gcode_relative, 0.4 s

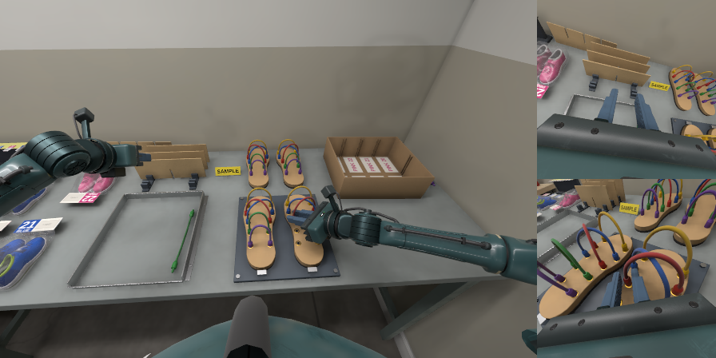R 495 -108 55, 61 61 -50, 71 -70 1, 18. L 591 306 216, 80 -7 -60, -5 -100 5, 31. Base. Camera 113 -6 539, 75 -5 -66, -7 -100 0

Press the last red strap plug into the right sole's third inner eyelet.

T1 G91 G1 X-0.8 Y-0.9 Z15.1
